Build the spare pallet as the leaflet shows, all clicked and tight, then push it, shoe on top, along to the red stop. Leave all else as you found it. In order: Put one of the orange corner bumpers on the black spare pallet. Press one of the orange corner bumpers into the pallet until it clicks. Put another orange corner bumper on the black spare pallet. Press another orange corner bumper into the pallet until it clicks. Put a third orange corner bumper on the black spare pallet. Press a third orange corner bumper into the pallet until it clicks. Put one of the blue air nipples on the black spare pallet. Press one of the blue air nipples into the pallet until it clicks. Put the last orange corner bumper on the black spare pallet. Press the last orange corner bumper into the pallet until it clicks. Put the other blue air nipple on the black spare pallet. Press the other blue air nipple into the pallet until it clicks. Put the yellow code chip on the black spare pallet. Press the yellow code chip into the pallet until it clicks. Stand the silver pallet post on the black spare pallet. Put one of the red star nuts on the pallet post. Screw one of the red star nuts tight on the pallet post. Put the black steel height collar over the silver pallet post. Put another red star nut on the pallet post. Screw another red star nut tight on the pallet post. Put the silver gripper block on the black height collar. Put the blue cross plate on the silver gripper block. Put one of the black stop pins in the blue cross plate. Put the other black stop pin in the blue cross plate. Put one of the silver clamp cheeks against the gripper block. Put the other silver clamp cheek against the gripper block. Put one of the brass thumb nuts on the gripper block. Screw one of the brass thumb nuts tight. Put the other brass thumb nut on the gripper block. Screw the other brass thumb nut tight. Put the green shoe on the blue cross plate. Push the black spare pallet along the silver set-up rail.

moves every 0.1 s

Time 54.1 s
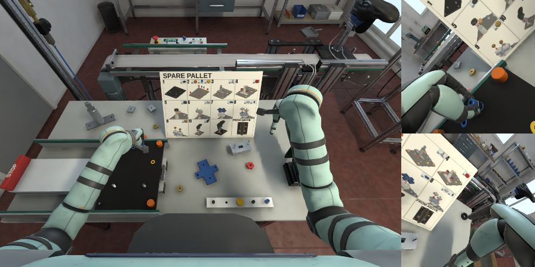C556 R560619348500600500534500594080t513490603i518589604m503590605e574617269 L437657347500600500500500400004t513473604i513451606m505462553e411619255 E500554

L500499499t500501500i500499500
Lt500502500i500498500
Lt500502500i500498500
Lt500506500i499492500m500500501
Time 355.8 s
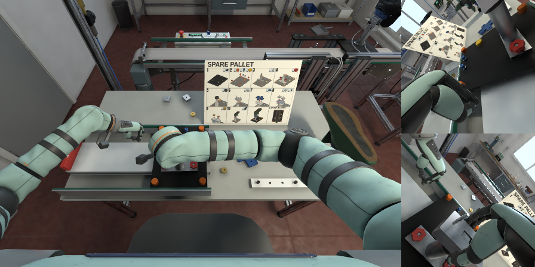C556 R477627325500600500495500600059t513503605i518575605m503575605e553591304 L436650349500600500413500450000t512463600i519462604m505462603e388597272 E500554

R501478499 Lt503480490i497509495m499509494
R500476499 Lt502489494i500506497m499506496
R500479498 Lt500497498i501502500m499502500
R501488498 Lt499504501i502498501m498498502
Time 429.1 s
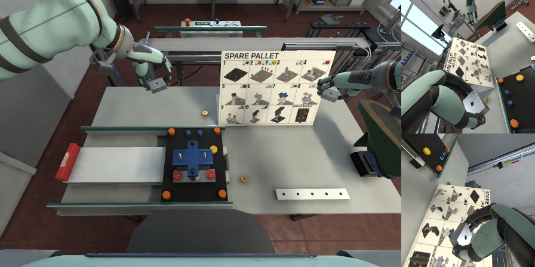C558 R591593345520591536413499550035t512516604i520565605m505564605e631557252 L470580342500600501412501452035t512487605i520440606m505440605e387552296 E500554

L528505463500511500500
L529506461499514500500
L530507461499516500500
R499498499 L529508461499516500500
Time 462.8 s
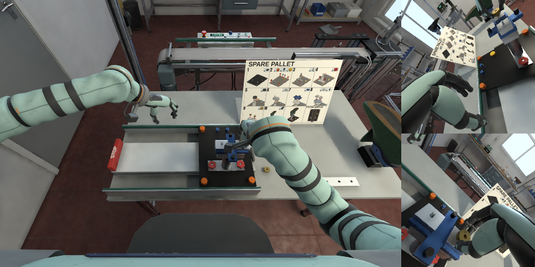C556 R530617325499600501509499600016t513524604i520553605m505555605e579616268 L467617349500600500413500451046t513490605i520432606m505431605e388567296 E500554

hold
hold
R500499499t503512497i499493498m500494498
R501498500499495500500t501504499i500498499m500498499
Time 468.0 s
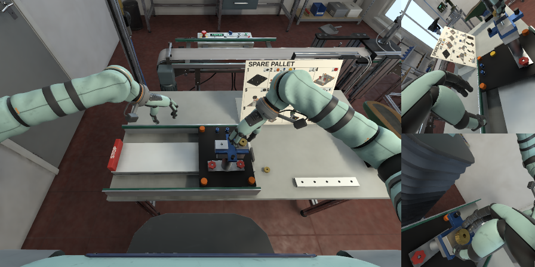C556 R530617325501600500406501466032t512517604i520562606m505562606e603585287 L467617349500600500413500451046t513490605i520432606m505431605e388566296 E500554

R499498498500445500500t500502501i500497500m500497500
R499498499500445500500t500505501i500494500m500494500e469483534
R500498499499450499500t500505500
R500498500500470499500t500506500i500494500m500494500
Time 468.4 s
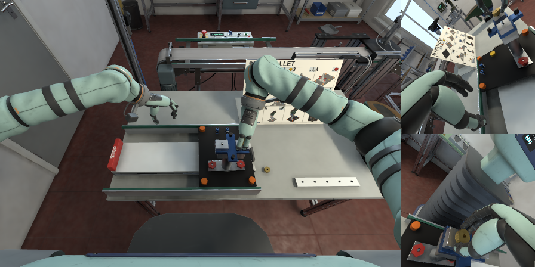C556 R530616324500600500465500407023t512521605i520557606m505556606e592577301 L467617349500600500413500451046t513490605i520432606m505431605e388566296 E500554

R500498500500495499500t500506500i500494500m500494500
R501499498500522499500i500498500m500494500
R501499498501544500500t500500499i500499499e522519476
R501499499501552501500t502508497i499495498m500497498
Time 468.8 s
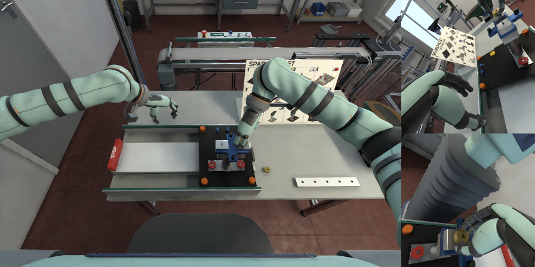C556 R530616324501600501429501429019t511522605i520555605m505552606e596580297 L467617349500600500413500451046t513490605i520432606m505431605e388566296 E500554

R502499499500554501500t503515495i499492498m500495497
R501499499500554501500t504521494i499491498m499493496e524515466
R501499498501554501500t504519495m499492496
R501498498501554501500t505518495e517511469
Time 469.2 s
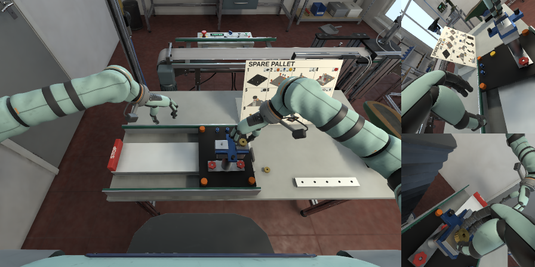C556 R530617325501600500400501505015t510525604i521554606m505552605e607586282 L467617349500600500413500451046t513490605i520432606m505431605e388566295 E500554

R500498498500554501500t506517495i498491497
R499499497500554501500e504512482
R499499497501554500500
R498498498501554500500e485520498
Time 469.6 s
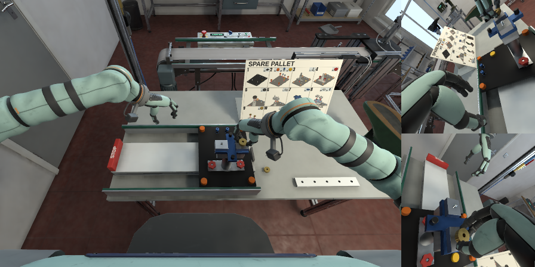C556 R530617325501600500428501570015t510525604i521554605m505552605e609591275 L467617349500600500413500451046t513490605i520432606m505431605e387566296 E500554

R498498498501554501500
R498498498501554500500
R498499498501551500500e453531511
R498498499501531500500
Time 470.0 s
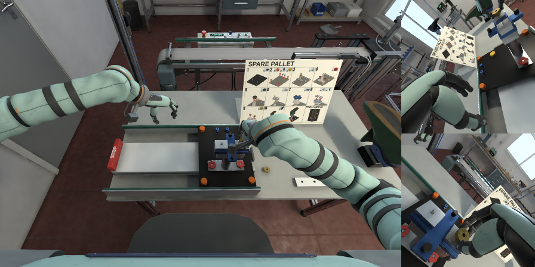C556 R530617325499600500506500600015t511525604i521554605m505552605e595602278 L467617349500600500413500451046t513490605i520432606m505431605e388566296 E500554

R497498499501510499500t506517495i498489497
R498498499
hold
Rt505513496i498492497m500495498
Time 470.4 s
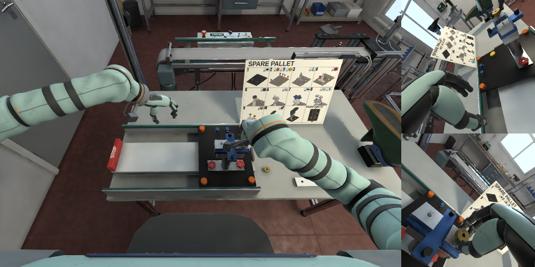C556 R530616325500600501510499599015t511525604i521554606m505552605e591605278 L467617349500600500413500451046t513490605i520432606m505431605e387566296 E500554

R498498500t501505499i499497499m500498499
R499498500500495500500t499500500i500501500m500501500
R499499499499476500500t500499500i500502500m500502500
R499499499499456499500t500499500i500502500m500502500
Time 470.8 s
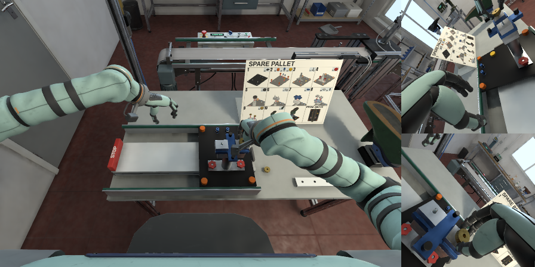C556 R530617325501600499484501599019t510523605i521556606m504554605e597601278 L467617349500600500413500451046t513490605i520432606m505431605e388566296 E500554

R500498499500447500500t501498500i500502500m500502500
R501498499501445501500t501495500i500505500m500505500
R501498499500446501500t502493500i500506500m501508500e519479497
R500498500499446501500t502496500
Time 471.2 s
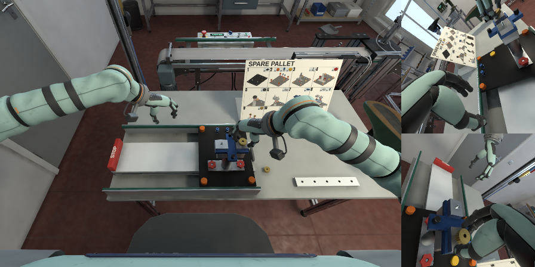C556 R530617325502600500416501555030t512517605i521561606m505560605e610589276 L467617349500600500413500451046t513490605i520432606m505431605e388566296 E500554

R500498501500446501500i500502500m501503500e499486515
R500499500500446500500
R499499499499446500500e483492528
R499498499498446500500
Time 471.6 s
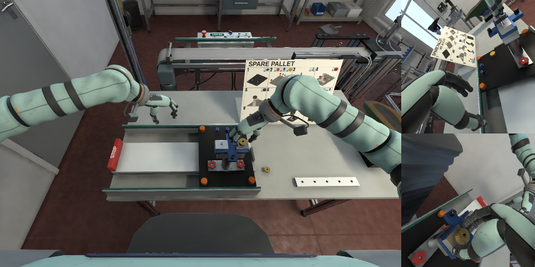C556 R530617325501600501403501475032t512517605i521562606m505562605e607584284 L467617349500600500413500451046t513490605i520432606m505431605e388566296 E500554

R499498499499446500500
R500498498500446500500t500504500i499496500m500497500
R500498498500445499500t500506500i499494500m500495500
R499498499499449498500t500506500i500494500
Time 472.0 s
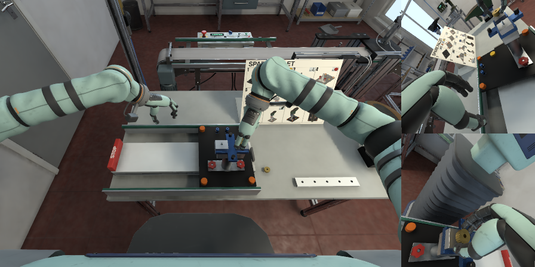C556 R530616325500600501452500412025t513520605i520558606m506559605e596577299 L467617349500600500413500451046t513490605i520432606m505431605e388566296 E500554

R499498499499470499500t500505500i500494500m500495500e479491517
R500498499500495499500t500505500i500494500m500495500
R501499498501522499500i500499500m500495500
R502499498501543500500t500499500m500497500
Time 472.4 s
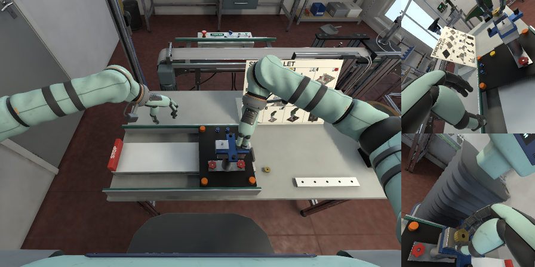C556 R530616325501600501445501416019t511523605i520555606m506554606e594576300 L468617349500600500413500451046t513490605i520432606m505431605e388566296 E500554

R502499499500552501500t502508498i499495498m500498499e528518470
R501499499500554501500t503514496i499491498m500496498
R501499499500554500500t503519494i498489497m499493497
R501499499500554500500m499493497e523511467
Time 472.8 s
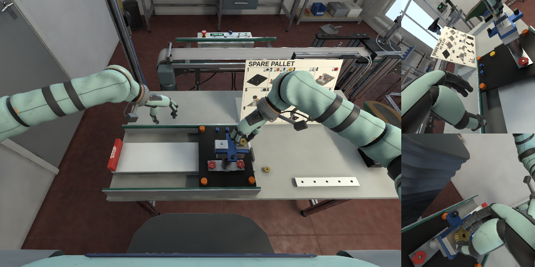C556 R530616325502600500401502484016t512525604i520554606m505554605e606582287 L467617349500600500413500451046t513490605i520432606m505431605e388566296 E500554

R500499499501554501500i498489497m499492497
R500499499501554501500e513509475
R500499499501554501500
R499499499501554501500t504517494e496515491
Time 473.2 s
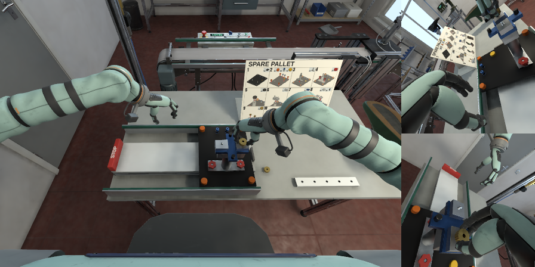C556 R530617325501600500421501562016t512525604i521554606m505553605e612586277 L467617349500600500413500451046t513490605i520432606m505431605e388567296 E500554

R499499499501554501500
R500499499500554500500e475524508
R499499499500555500500
R499498499501551499500
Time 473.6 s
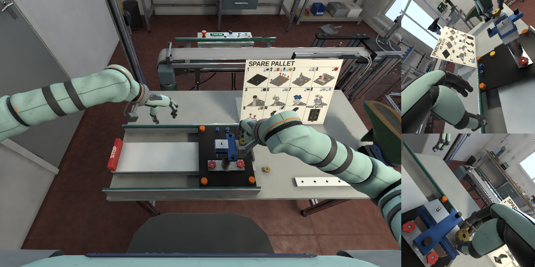C556 R530616325500600499492501600016t512524604i521554606m505553605e602596279 L467617349500600500413500451046t513490605i520432606m505431605e388566296 E500554

R499498500501531499500
R499498500501511499500
hold
hold
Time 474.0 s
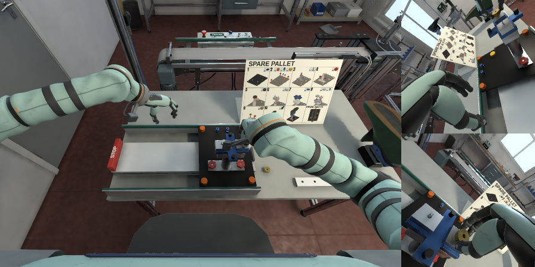C556 R530616325500600500511500599016t512524604i521553606m505553605e594600281 L467617349500600500413500451046t513490605i520432606m505431605e388566296 E500554

R500499499500499500500t503514497i498492498m500495498
R500499499500494500500t501505499i499497499m500498499
R500499499500476499500t500499500i500501500m500501500
R500499499500456499500i500501500m500502500
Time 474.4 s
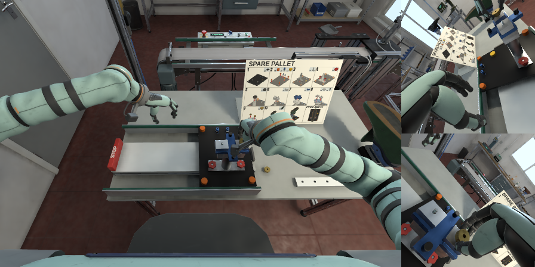C556 R530617325501600500484501599019t512523605i520555606m505554605e599597281 L467617349500600500413500451046t513490605i520432606m505431605e388566296 E500554

R500499499500447500500t500498500i500502500m500502500
R501498499500446501500t500498500i500502500m500502500
R501498499500446501500t500495500i500507500m500505500e519478495
R500498499500446501500i500508499m500506500
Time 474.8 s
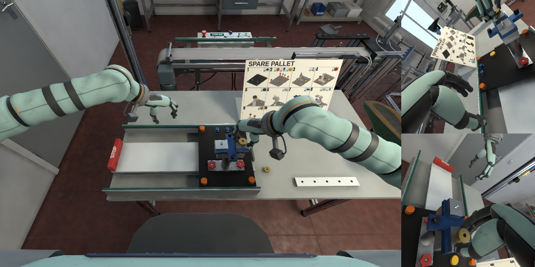C556 R530617325502600500417501555026t512519605i520559606m504558605e612586277 L467617349500600500413500451046t513490605i520432606m505431605e387566296 E500554

R499498500499446501500i500505499m501505500e498487514
R500499500499446501500t501498500i500501499
R499499499499445500500e482494527
R499498499499445500500
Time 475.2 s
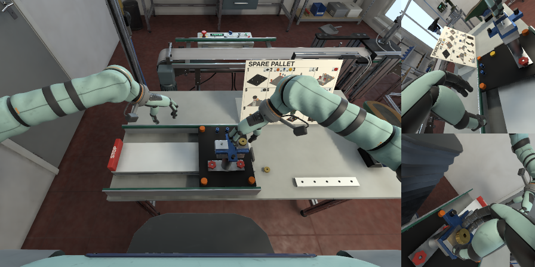C556 R530617325501600501401501486032t513517604i520562605m505562605e608581285 L467617349500600500413500451046t513490605i520432606m505431605e388566296 E500554

R499498499499446500500
R500498499499446500500t500503500i500498500m500497500
R500498498499445499500t500506500i500496500m500495500
R499498498500449499500i500496500m500495500
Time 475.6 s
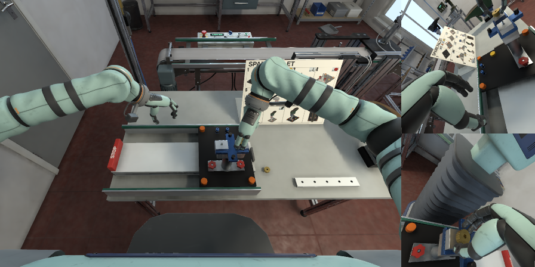C556 R530617325500600500452500412026t513520605i520560605m505559605e596575299 L467617349500600500413500451046t513490605i520432606m505431605e388566296 E500554

R499498499500470499500t500505500i500496500m500495500
R500498499500495499500t500504500i500496500m500495500
R501499498500522500500t500499500i500496500m500495500e511510489
R501499498500544500500i500496500m500495500
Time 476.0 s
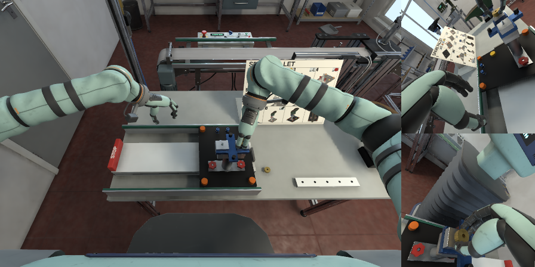C556 R530617325500600500445500416020t512522605i520555605m506554606e594575301 L468617349500600500413500451046t513490605i520432606m505431605e388566295 E500554

R502499498500553500500t500504499i499499500m500499499
R502499499500554500500t501512497i499498499m500497498e530515467
R501499499501554501500t502518495i499495498m499494497
R500499499501554501500t503517495i499493498m499491496
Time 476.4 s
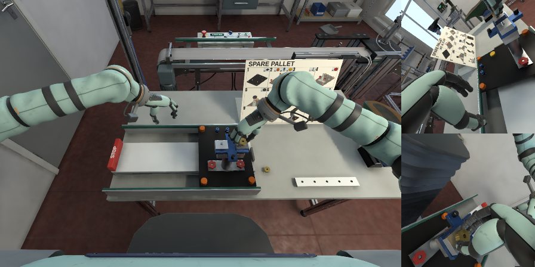C556 R530617325501600500401501484017t512525604i520555605m505555605e607580288 L467617349500600500413500451046t513490605i520432606m505431605e388566296 E500554

R500499499500554501500m499490496e520505472
R500498499501554501500i499493498
R500498499501554501500e506510483
R499499499501554501500
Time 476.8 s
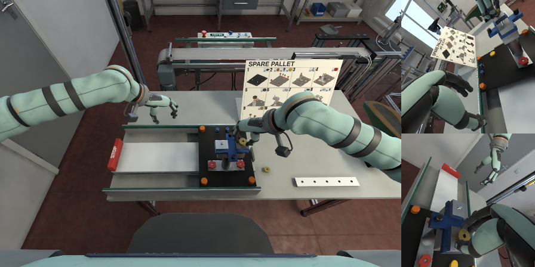C556 R530617325501600500422501562016t513525604i520554605m505554605e613583278 L467617349500600500413500451046t513490605i520432606m505431605e388566296 E500554

R499499499501554500500
R500498499500554500500e476524509
R500498499501554501500
R499499499501551500500
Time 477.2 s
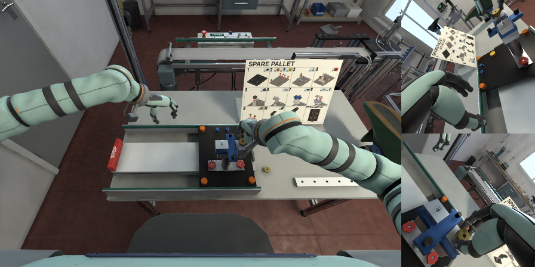C556 R530617325499600499492501600016t514525604i520554605m505554605e604593281 L467617349500600500413500451046t513490605i520432606m505431605e388566296 E500554

R499498500501532499500
Rt500515495m500492497
hold
hold
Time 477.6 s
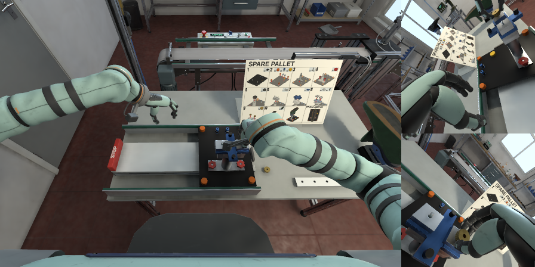C556 R530617325500600500510500599016t513525604i520554605m505554605e596597284 L467617349500600500413500451046t513490605i520432606m505431605e388566296 E500554

Rt500508498i499497499m500496498
R500498499500495500500t501500500i500499500m500499500
R500499498500476500500t500499500i500501500m500501500
R500499498500456500500t500499500i500502500m500502500
